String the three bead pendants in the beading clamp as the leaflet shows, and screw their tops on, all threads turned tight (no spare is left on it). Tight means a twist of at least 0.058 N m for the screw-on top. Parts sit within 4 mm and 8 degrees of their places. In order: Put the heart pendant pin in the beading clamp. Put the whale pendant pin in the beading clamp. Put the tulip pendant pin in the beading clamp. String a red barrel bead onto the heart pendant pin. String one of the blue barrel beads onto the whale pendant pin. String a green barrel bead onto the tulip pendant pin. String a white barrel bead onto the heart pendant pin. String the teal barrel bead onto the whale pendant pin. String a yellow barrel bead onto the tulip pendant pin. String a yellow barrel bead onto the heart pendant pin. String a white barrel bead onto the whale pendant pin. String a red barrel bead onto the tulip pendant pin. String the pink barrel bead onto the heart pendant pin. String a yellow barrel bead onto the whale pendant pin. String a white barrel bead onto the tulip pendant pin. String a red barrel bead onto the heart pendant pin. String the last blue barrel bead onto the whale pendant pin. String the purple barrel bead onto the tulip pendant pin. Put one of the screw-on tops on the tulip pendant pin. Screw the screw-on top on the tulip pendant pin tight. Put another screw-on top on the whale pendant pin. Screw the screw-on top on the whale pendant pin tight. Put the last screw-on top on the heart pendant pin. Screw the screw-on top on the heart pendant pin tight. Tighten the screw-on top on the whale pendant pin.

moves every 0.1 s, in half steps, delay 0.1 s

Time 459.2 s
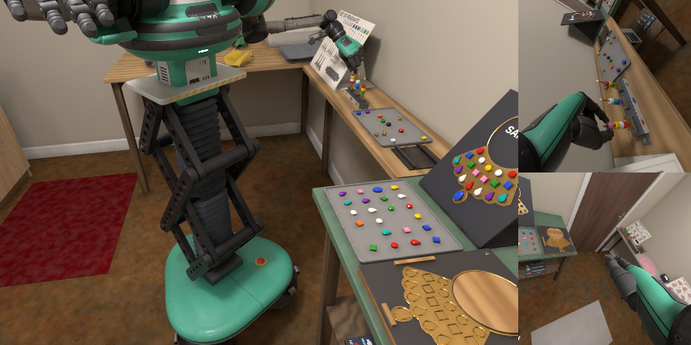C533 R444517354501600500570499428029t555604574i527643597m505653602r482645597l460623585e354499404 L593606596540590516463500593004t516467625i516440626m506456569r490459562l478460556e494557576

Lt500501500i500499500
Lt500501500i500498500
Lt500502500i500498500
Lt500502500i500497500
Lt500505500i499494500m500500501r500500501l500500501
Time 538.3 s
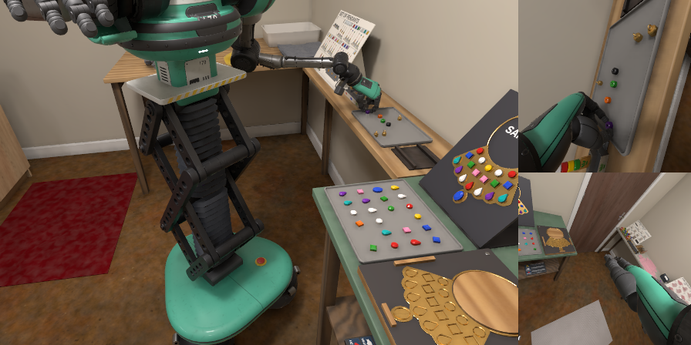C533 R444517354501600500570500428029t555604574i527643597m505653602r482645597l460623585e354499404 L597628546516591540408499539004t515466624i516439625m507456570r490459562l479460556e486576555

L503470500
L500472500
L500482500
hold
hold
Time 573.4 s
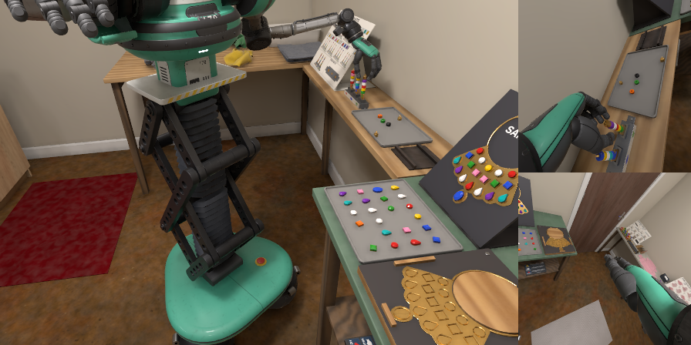C533 R444517354501600500570500428029t555604574i527643597m505653602r482645597l460623585e354499404 L596603567499600500411500545026t515474624i521433625m504433625r488433622l472431610e492564571

L500500497502422499500
L500500497500424500500
L500502497500424500500
L500500497500422500500
L497500497501422502500
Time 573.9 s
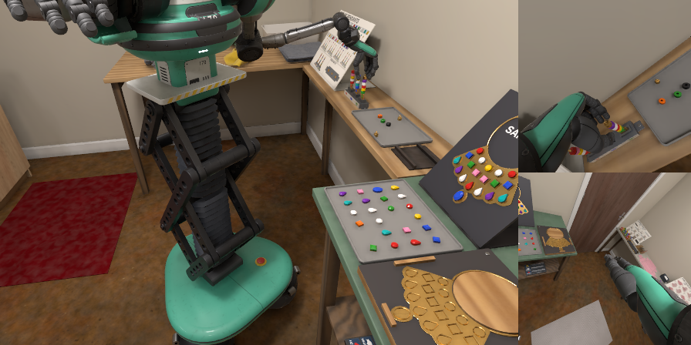C533 R444517354501600500570499428029t555604574i527643597m505653602r482645597l460623585e354499404 L596603567500600500403500474026t515474624i521433625m504433625r488433622l472431610e489573561

L499502498500424503500
L500502497500424503500t500497500i500503500m500502500r500503500l500504500
L500502497501422502500t500495500i500505500m500504500r500505500l500506500
L500500497501426502500t500495500i500505500m500504500r500505500
L500500497500442503500t500495500i500506500m500504500r500505500l500507499
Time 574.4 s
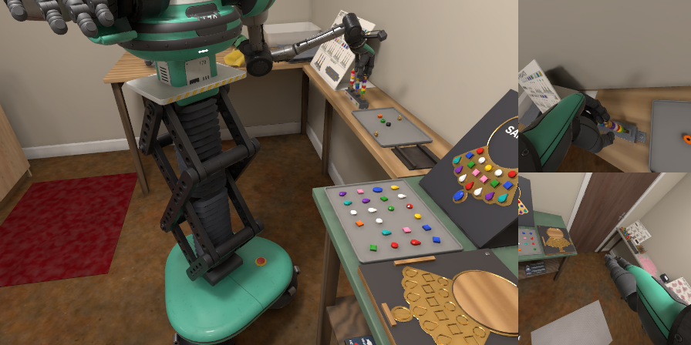C533 R444517354501600500570499428029t555604574i527643597m505653602r482645597l460623585e354499404 L596603567501600499445500416019t515470624i521437626m504436625r488436622l472435610e501581548

L500500497501460504500t500496500i500506500m500504500r500505500l500507500
L502502499501478504500t500496500i500506500m500504500r500505500
L500502500500492503500t500495500i500506500m500505500r500505500l501505500
L500500500t500500499i500501499m500505500r500505500l501505500
Lt501500499i500500499m500505500r500505500
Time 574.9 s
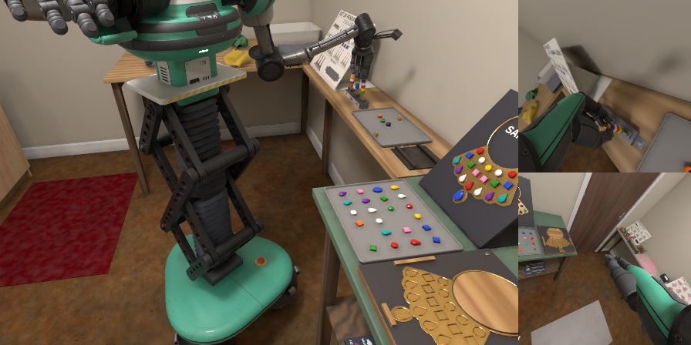C533 R444517354501600500570499428029t555604574i527643597m505653602r482645597l460623585e354499404 L596603567499600499469499405009t514466625i521442627m504442625r488444622l472444609e506581545

L500500500500500500500m500505500r500505500
L500500500m500505500
Lt500497500i500502500m500500499
L500500500500502500500t500493498i500505498
L500500500500514500500t500491498m500499499e489496515
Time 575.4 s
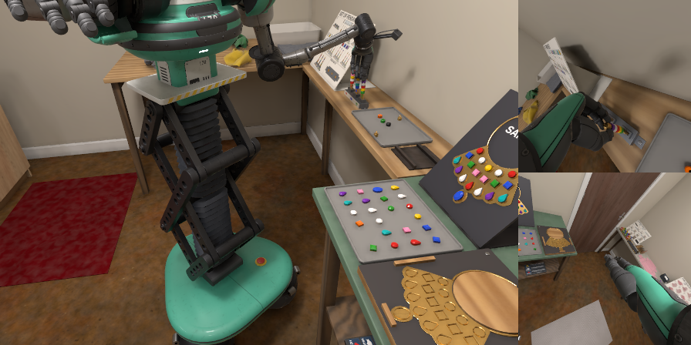C533 R444517354501600500570500428029t555604574i527643597m505653602r482645597l460623585e354499404 L596603567499600499469499405008t515467624i521442626m504447625r488449622l473447610e506581545

L502500499500528500500
L503498500500546500500i499506499m500502500
L501500502499562498500
L501500502499568498500i499507498
L500500500499570498500t501492498i499507497e453474544
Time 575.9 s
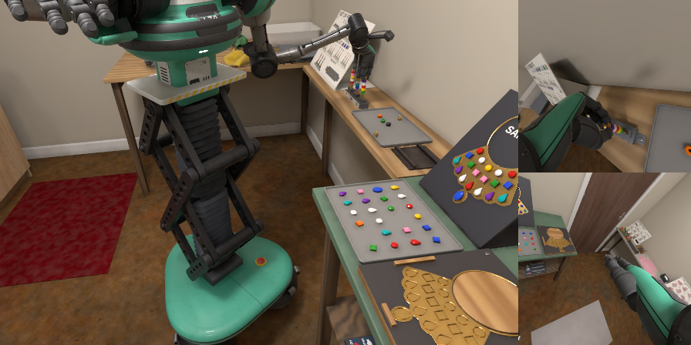C533 R444517354501600500570500428029t555604574i527643597m505653602r482645597l460623585e354499404 L596603567499600500435499424006t515465624i521442626m504446625r488449622l473447610e497579552

L501500502499572498500t501491497i499508497m501502499
L501500502499570498500t501490497
L500500503499570498500t501489497m500503499r500501500l500501500
L498500501500570500500i500509497
L500500500500570500500
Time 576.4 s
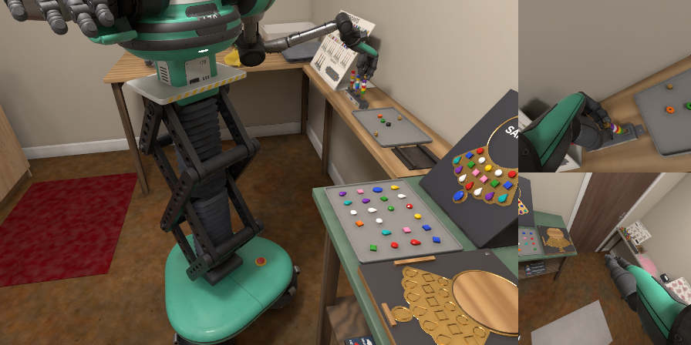C533 R444517354501600500570500428029t555604574i527643597m505653602r482645597l460623585e354499404 L597603567500600500402500481005t515465624i521442626m504447625r488450622l473448610e489569565

L501500502499570498500
L500500503499570498500
L498500501499570498500
L500500500497570500500
L501500502498570501500
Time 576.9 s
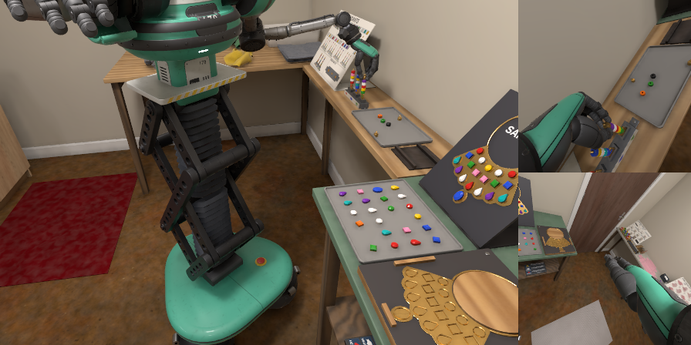C533 R444517354501600500570499428029t555604574i527643597m505653602r482645597l460623585e354499404 L597603566500600500411500545005t515465624i521442626m503447625r488450622l473448610e494561573

L501500502500570500500
L500498500500570500500
L500498500500570500500
L500500500500570500500
L500500500500570500500
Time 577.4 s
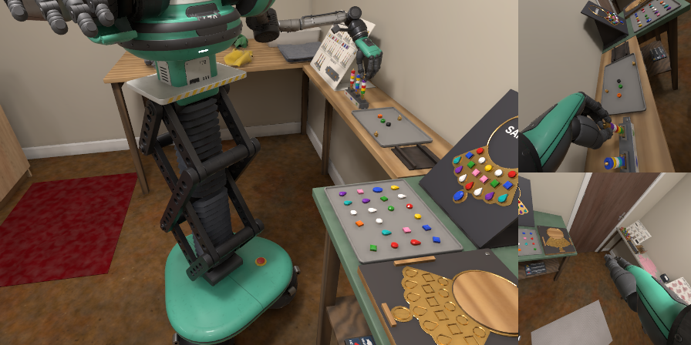C533 R444517354501600500570499428029t555604574i527643597m505653602r482645597l460623585e354499404 L597603566501600500457501590005t515465624i521442626m503447625r488450622l473448610e509555576

L500498500500568500500
L502498499500554500500
L502498499500538500500t501492498i499507498m501501500
L500500500500520500500t500497499i500502499m500501500
Lt500501500i500499500m500499500r500499500l500499500
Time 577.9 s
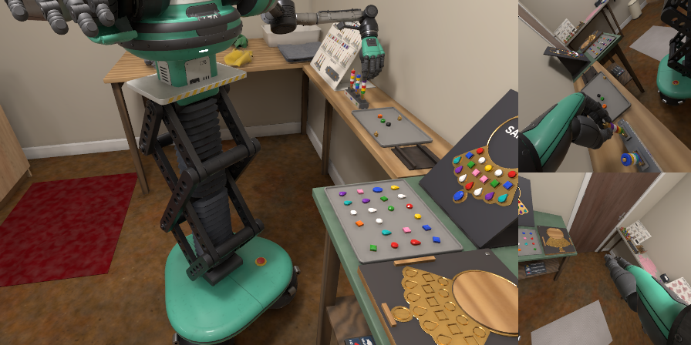C533 R444517354501600500570500428029t555604574i527643597m505653602r482645597l460623585e354499404 L597603566501600499505501600005t515465624i521442626m504447625r488450622l473448610e521549576

Lt500501500i500499500r500498500l500498500
L500500500501496502500t500502500i500498500m500498500r500497500l500497500
L501498502501484502500t500502500i500498500m500497500r500497500l500497500
L501498502500470500500t500506500i500495500m500492500r500493500l501494500
L498500501500450500500t500508500i500493500m500488500r500487500l500489500
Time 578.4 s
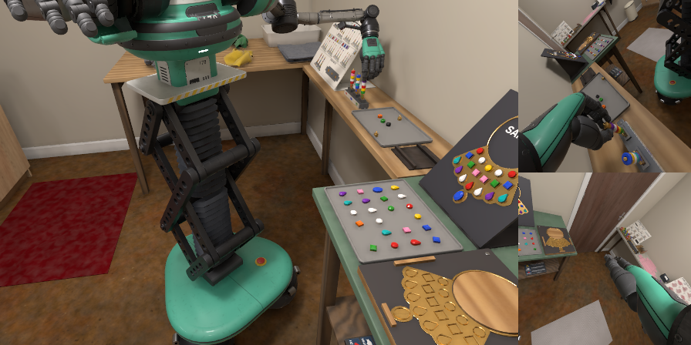C533 R444517354501600500570500428029t555604574i527643597m505653602r482645597l460623585e354499404 L597603566501600500498501600011t515468624i521439626m504444625r488447622l473445610e518551576

L498500501500432500500t500505500r500490500
L498500504500424500500r500491500l500493500
L500500503500422500500l500494500
L498500501500422500500e429522495
L498500501499424498500i500501500
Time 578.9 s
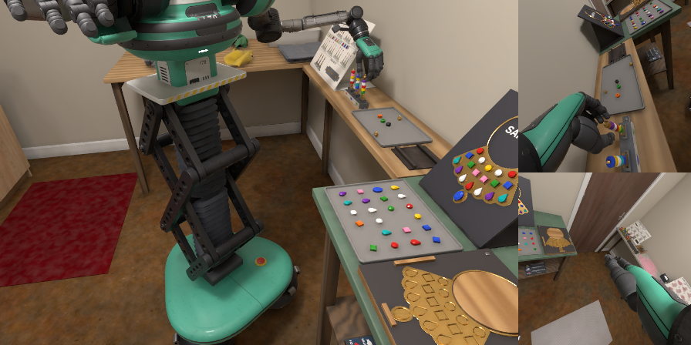C533 R444517354501600500570499428029t555604574i527643597m505653602r482645597l460623585e354499404 L597603567500600500438500578026t515474624i521433626m504433625r488433622l473432610e501558575

L497500500499424498500
L497500500500424500500
L499500498500424500500
L500500497500422500500
L499500496500422500500
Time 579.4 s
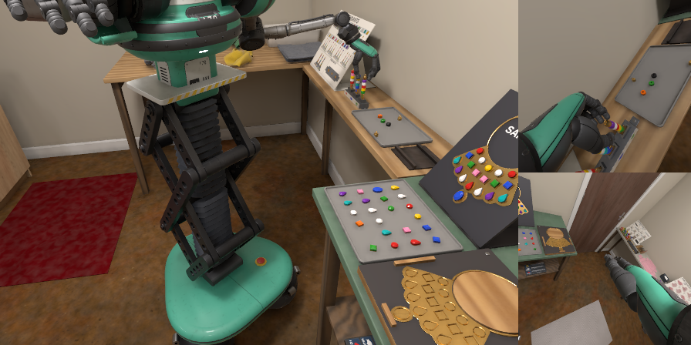C533 R444517354501600500570499428029t555604574i527643597m505653602r482645597l460623585e354499403 L596603567500600500402500517025t515474624i521434626m504433625r488433622l473431610e489564570

L497500497501422502500
L499500498501424502500
L502500499501424502500
L500502497500422503500
L500500497501422502500t500497500i500504500m500503500r500503500l500503500
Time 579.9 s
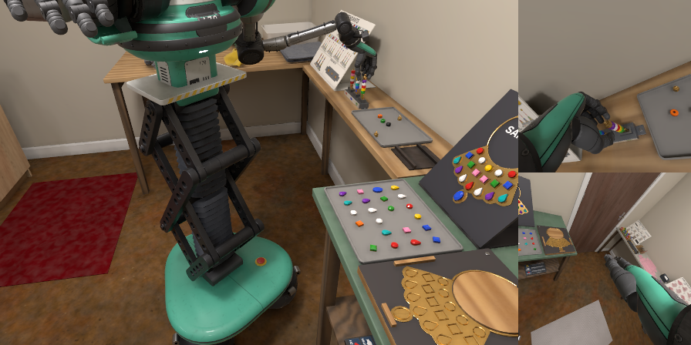C533 R444517354501600500570499428029t555604574i527643597m505653602r482645597l460623585e354499404 L596603567500600499415500447025t515474624i521434626m504433625r488433622l473431610e493574559

L500500497501422502500t500495500i500507500m500505500r500505500l500505500
L500500497500426503500t500495500r500505500l500505500
L500500497500442503500t500495500i500507499m500505500r500505500l500506500
L500502497500460503500t500496500i500507499m500505500r500505500l500506500
L500502500500478503500t500496500i500506500m500505500r500505500l500506500
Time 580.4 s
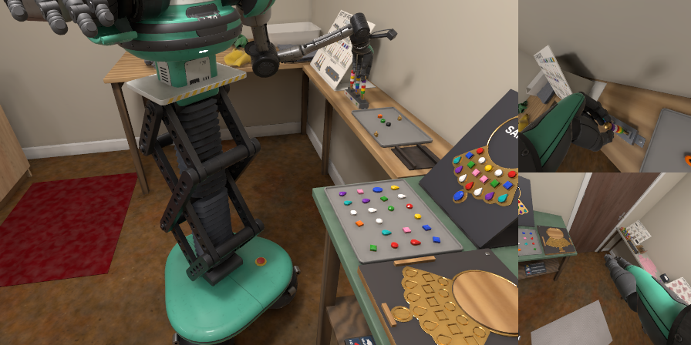C533 R444517354501600500570500428029t555604574i527643597m505653602r482645597l460623585e354499404 L596603567501600499463499407013t515468624i521442626m504439625r488439622l473437610e505580548

L500500500t501500500i499500500m500505500r500505500l500506500
Lt501500500m500505500r500505500l500506500
Lm500505500r500505500l500505499
Lt500497500i500502500m501501500r500505500l500504499
Lt500493498i500505499m501500499
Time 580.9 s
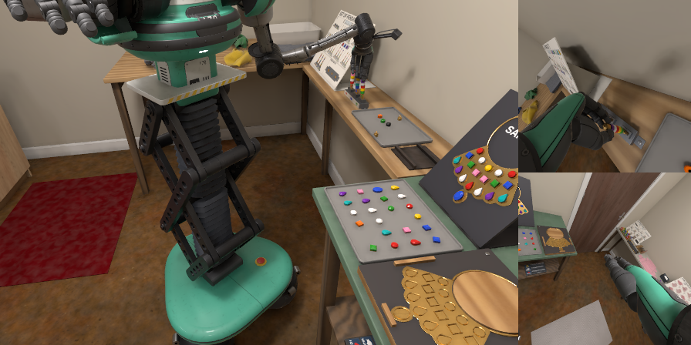C533 R444517354501600500570499428029t555604574i527643597m505653602r482645597l460623585e354499404 L596603567500600499469499405009t515468625i521442626m503446626r488447622l473446609e506580548

Lt500489497i500506498m501500499
Lm500502499
Li500506498m500504499r500502500l500501500
L502500499501512502500
L503500500501528502500
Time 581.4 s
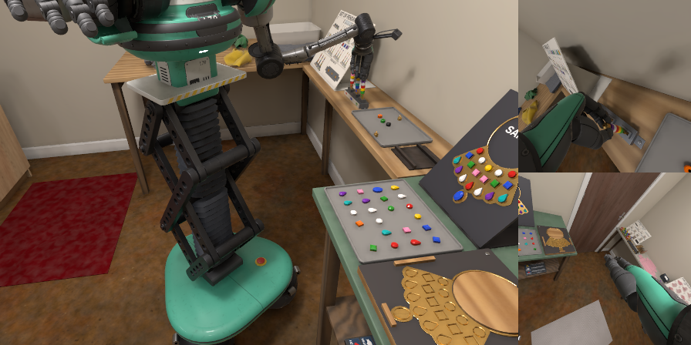C533 R444517354501600500570500428029t555604574i527643597m505653602r482645597l460623585e354499404 L596603567500600499468499405006t515465624i521443626m504445626r488450622l472448609e505580548

L501500502500546500500e464486531
L501500502499562498500
L501500502499570498500t501490497i499507498m500503498
L501500502500570500500t501489497m500504498
L502500499500570500500t501488496i499508497
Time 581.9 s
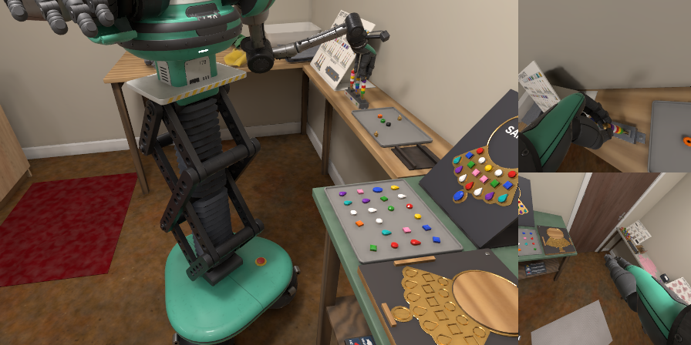C533 R444517354501600500570499428029t555604574i527643597m505653602r482645597l460623585e354499404 L597603567499600500425499434006t515465624i521444626m504446625r488451622l472449609e495575558

L502500499499570498500
L500500500497570500500
L498500501497570500500
L498500501499570498500
L498500501499570498500
